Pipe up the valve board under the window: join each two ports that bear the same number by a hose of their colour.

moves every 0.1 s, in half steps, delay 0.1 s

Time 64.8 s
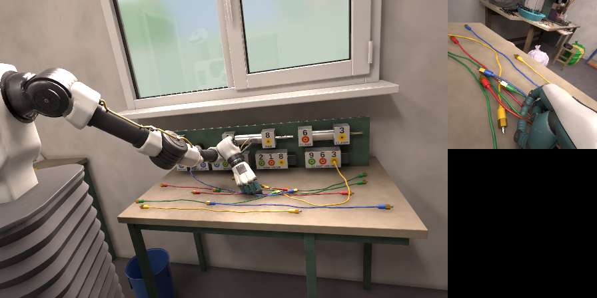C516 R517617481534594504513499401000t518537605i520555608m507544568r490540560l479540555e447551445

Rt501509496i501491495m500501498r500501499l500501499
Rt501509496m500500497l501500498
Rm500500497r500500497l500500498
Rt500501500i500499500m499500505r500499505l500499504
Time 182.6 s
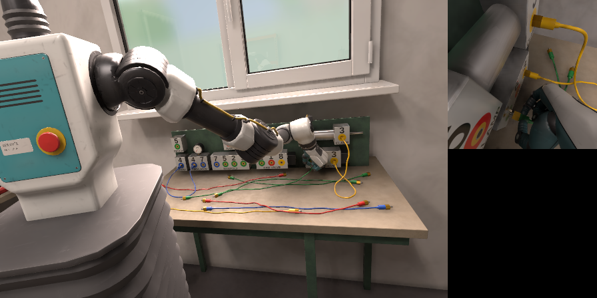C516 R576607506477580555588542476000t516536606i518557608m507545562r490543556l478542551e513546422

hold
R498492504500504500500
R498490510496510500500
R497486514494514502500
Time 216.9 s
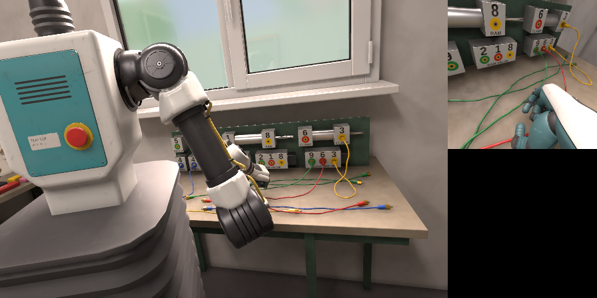C516 R513607477483590541593501537010t518530606i517565608m506544574r490540566l478539559e500570367

B499523530
B498536546
B498540552
B499537547
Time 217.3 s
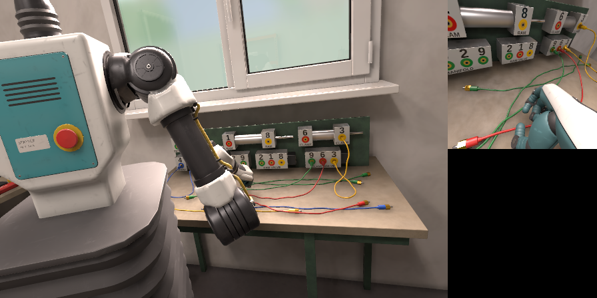C516 R493607484479590539589501546010t518530606i517565608m506544574r490540566l478539559e491570372

B499526533
hold
hold
hold
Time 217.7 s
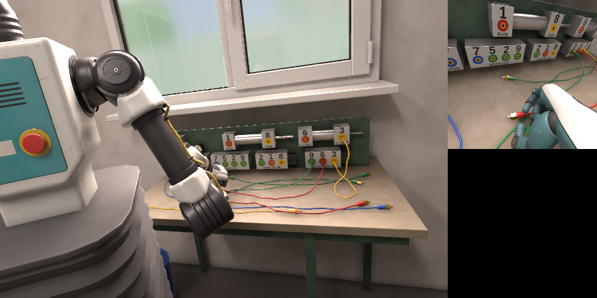C516 R474606488477590537585500553010t518530606i517565608m506544574r490540566l478539559e482570377

hold
hold
hold
hold
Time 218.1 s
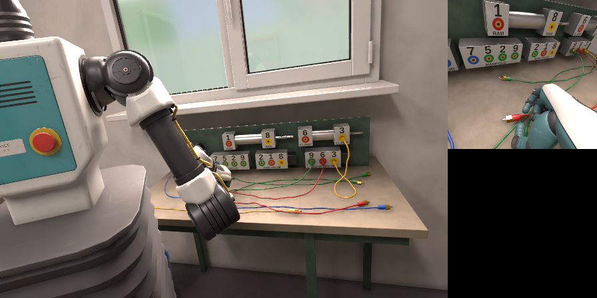C516 R477607488476590537585501553010t518530606i517565608m506544574r490540566l478539559e482570377

hold
hold
R502508508t500497500i500503499
R501516516
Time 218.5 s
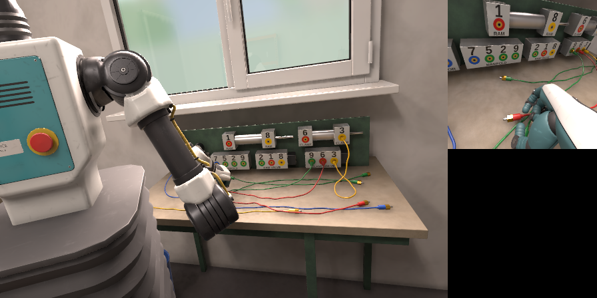C516 R476607488476590537585501553010t518529606i517565608m506544574r490540566l478539559e482570377

R501528524500502498500i500502500
R501532528
R501534520
R501528512
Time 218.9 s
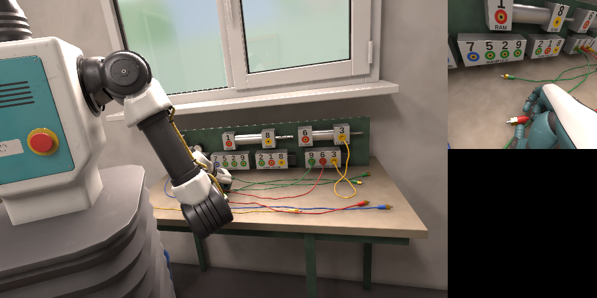C516 R477613492477590537586500552014t518527606i517567608m506544574r490540566l478539559e479572380

R500522502
R498512500
R498506500
hold
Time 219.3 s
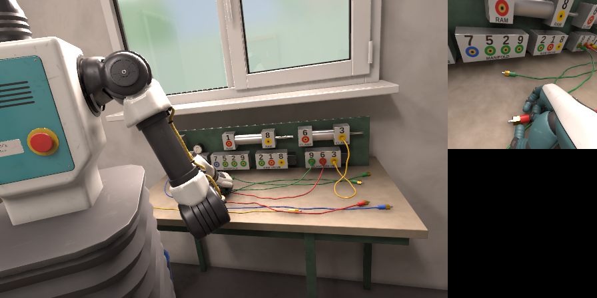C516 R477617493477590538586500552014t518527606i517567608m506544574r490540566l478539559e477573382

hold
R498502500500500500500
Rt499499501r499501501
hold
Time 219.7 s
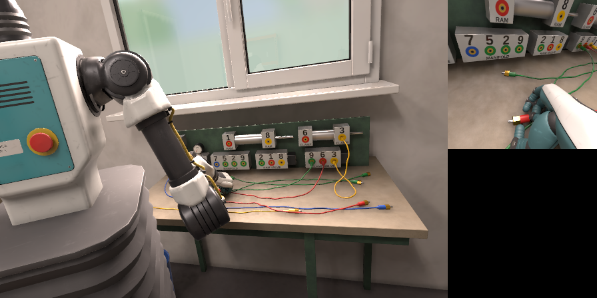C516 R477617493477590538586500552014t518527606i517567608m506544574r490540566l478539559e477573382

Rt500505500i500495500
hold
Ri501495500
Ri501495500
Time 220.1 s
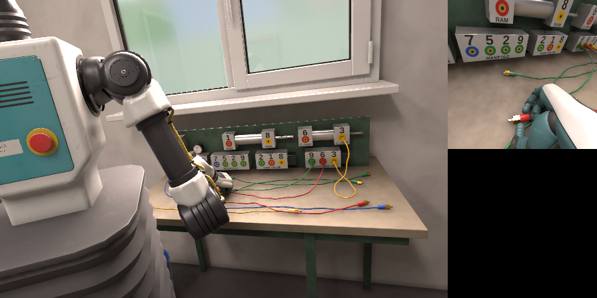C516 R477617493478590538586500552009t518530606i518563608m506544574r490540566l478539560e477573382

Rt499498500i500499500
Rt500503499i501495498m500500499r500500499l501500499
Rt500504498i501494497m500500498r500500498l501500498
Rt500505498m500500497r500500497
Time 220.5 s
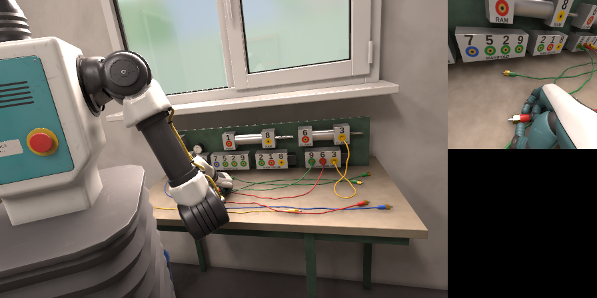C516 R477617493478590538586500552007t518530606i518561608m506544573r490540566l479539559e477573382

Rt500506498i500494498l500501498
Ri501494497m500500498r500501498
Rt500507498i501493497r500501498l500501498
Rt501507497i502492496m500500498
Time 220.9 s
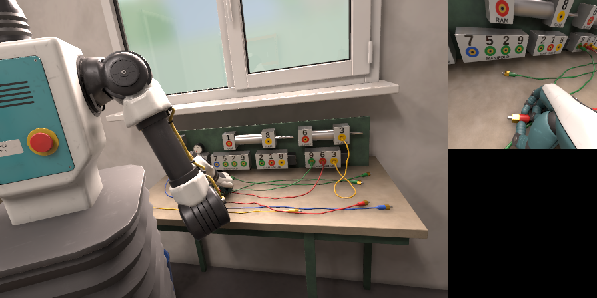C516 R477617493477590538585500552004t518533606i518559607m506544570r490541563l478540557e477573382

Rt501508497i501491496
hold
Rt501509496i502490495m500500499r500500499
hold
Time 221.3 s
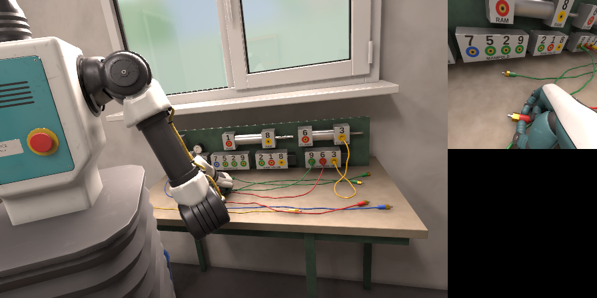C516 R477617493477590538585500552002t518534606i518559608m506544569r490541562l478540556e477573382

Rt501510495i502488494r500501499l501500499
hold
Rt501511495i502487494m500500499r500501499
hold
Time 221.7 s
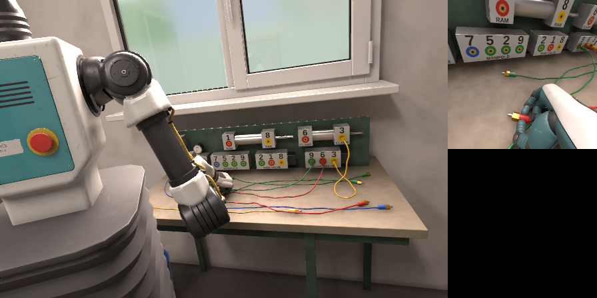C516 R477617493477590538585500552001t518534605i518558608m506544568r490541560l479540555e477573382

R500498500500502498500t501513494i503486492
R506488500500504496500t501514493i503485491
R514474503500506492500t501515493
R524456505501510488500t501515492i503485491r500500499l500500499
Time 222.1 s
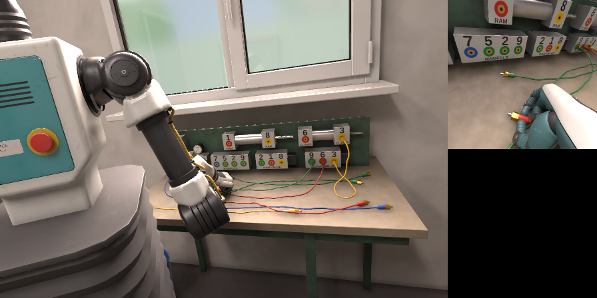C516 R478616493479590538586498551001t519535606i519557608m506544567r490541560l479540554e477573382

R538444504501516482500t501514492i502486491m500501498r500501498l500501498
R554430500501522476500r500501497
R568424495499528470500m500500497l500501498
R581424490497534466500t501517490i502483489m500501498r500501498
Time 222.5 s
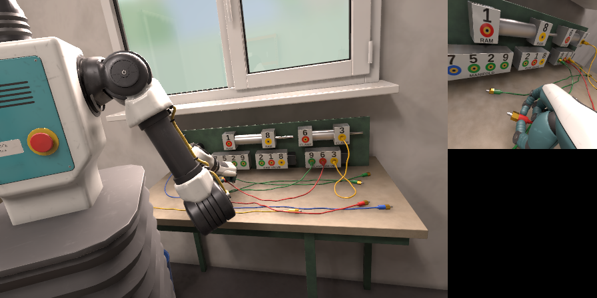C516 R488605494496592540590487540001t518535606i520557608m506544565r490542558l478541553e480572384

R587430484496536464500t501518489i502482488
R593436478496538464500t502519488
R595444474494540464500i503482487
R599450470494542464500t502520487i504481486m500499501r500500501
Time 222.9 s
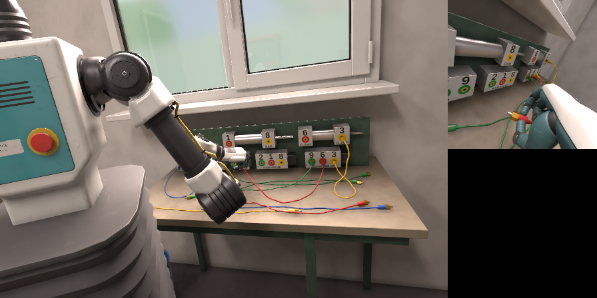C516 R506592490526590535592466519001t519535606i519557608m506545564r490543556l478542551e487569390

R601454470494542464500l501499501
R601460470491540466500t502521487i504480486r500499501
R603462472491540466500t502521486i505480485m500500501
R605464473491538468500
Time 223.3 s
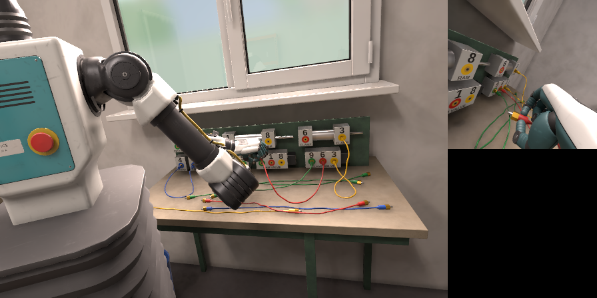C516 R525584484551583522585448499001t519535607i518557608m506544564r490543557l479541552e496564396

R609468479493536472500t502522485i505479484
R611474485495532478500
R612484497497524486500t502523484i505478483
R612492513502514494500
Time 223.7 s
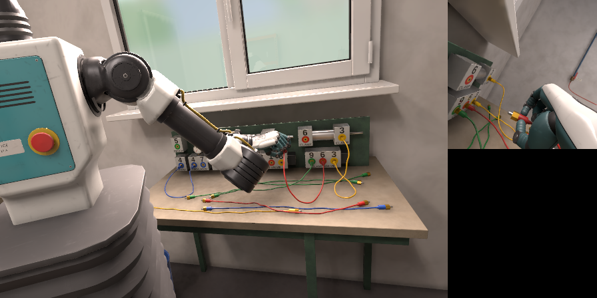C516 R550578479570572502571432481001t519535606i518557608m506544565r490542558l479541552e503557402

R600504538512502509500t502524483i505477482m500500499
R581514568523490521500
R553520580527482527500t503525482i506476480r500501499l500501499
R527518573527480525500
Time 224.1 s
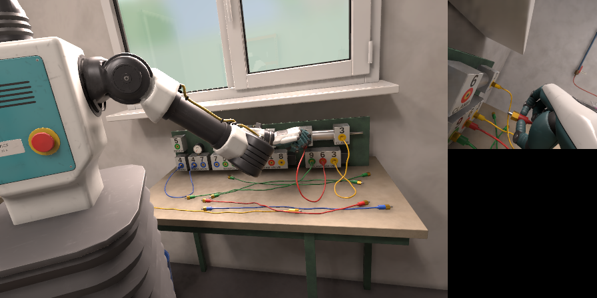C516 R569580488564576509575439475001t519535607i519557609m506544564r490542558l479541552e508551409

R510510550519484517500
R501502524512490509500t503526480i506475479
Rt503525482i506476480m500501499r499500499
Rt502521486i505479484m500501498r499501498l500500499
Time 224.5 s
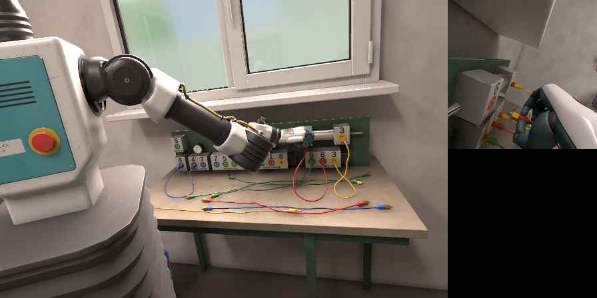C516 R571582497555580522583450475001t519535607i518557609m506544564r490543557l478542551e509549413

Rt501517489i504482488m500501497l500501498
R498496502t500513492i503486491
R500494508498500502500m500500499
R501492516496500502500m500500501l500500501
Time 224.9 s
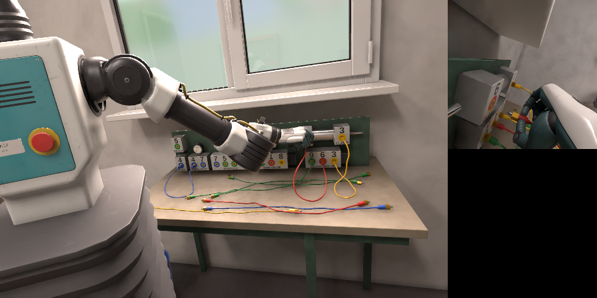C516 R571582498555580523583450476001t519535607i518557609m506546561r490544555l478543550e509549413

R501490520
R501490520496500500500
R501490520496500500500
R501490518496500502500
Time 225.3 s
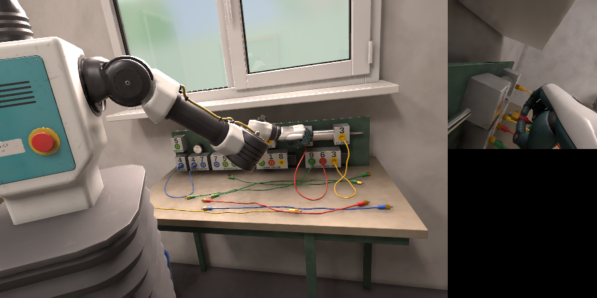C516 R572581501554581521583450477001t518535606i518557609m506546562r489544555l478543551e506550418

R503492516
R503494514
R501496512
R501496512
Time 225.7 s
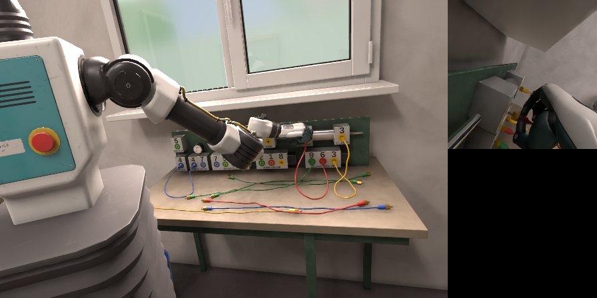C516 R573581505554582519584450478001t518535606i518557609m506546562r489544555l477543551e504550423

hold
Rt501516490i504483488l501499500
Rt502519488i505481486r500500501
Rt502522486i505479483
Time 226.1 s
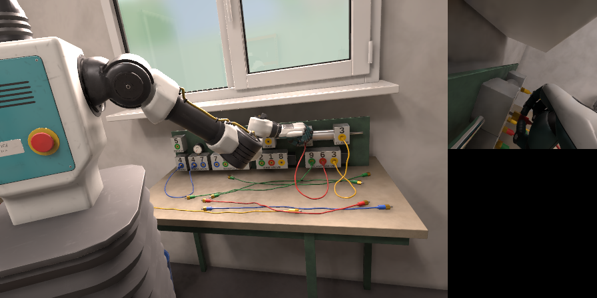C516 R573581506554582519584450477001t518535606i518557609m506546562r489544555l478542551e502550425

Rt503524484i506477481
R498496506502502498500t504527480i507474477
R497496512504508498500
R495494516508512496500
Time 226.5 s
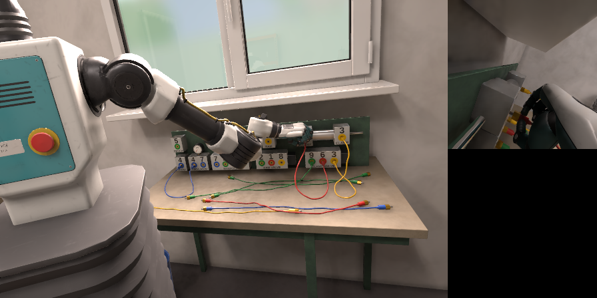C516 R573581506554582519584450477001t518535606i518557608m506546562r490544556l478542551e502550425

R495492520508514496500
R497492522508512496500
R497490522508512498500
R497490522508510498500
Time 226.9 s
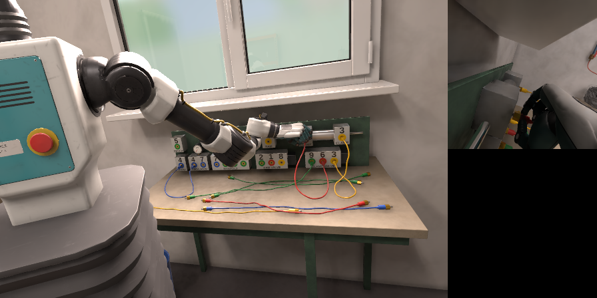C516 R573581507557580517580450466001t516536606i518558609m506546562r490544556l478542551e497550432

R497492522506508498500
R497490522506506498500
R497488522506504498500
R497488524504502498500
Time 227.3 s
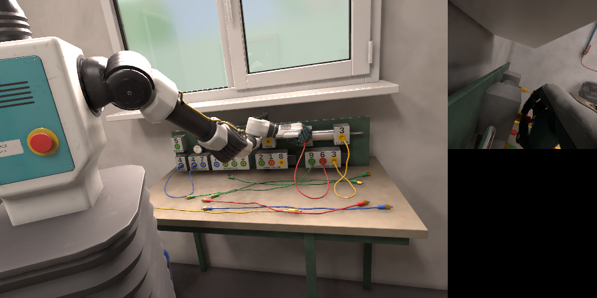C516 R573581509559579516577451460000t514537605i518559609m506546562r490544556l478542551e494549437

R497488524
hold
hold
R497488516500492500500
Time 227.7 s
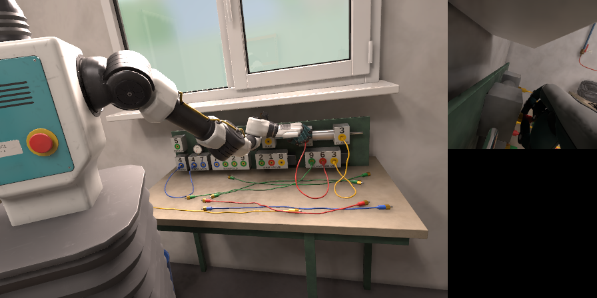C516 R574581509560579516576451458000t512538605i518560609m506546562r490544556l478542551e492548440

R497488512496484502500
R498490506492480502500
R498490504492480502500
R498490500492480502500
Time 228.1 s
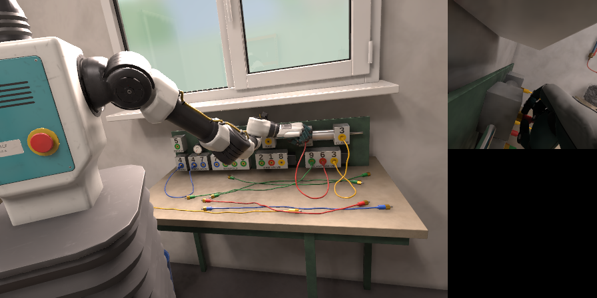C516 R574581509558580518580450465000t513538605i518559609m506546562r490544556l478542551e495550435

R498490498492482502500
R496492498494488502500
hold
R496492502
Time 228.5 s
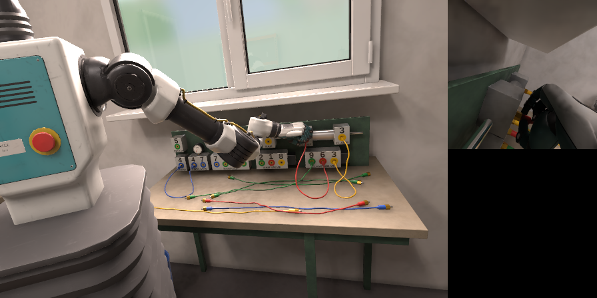C516 R574581509554582520583450477000t515537605i518559609m506546562r490544556l478542551e500550428

hold
hold
R496492498500498500500
R496492494
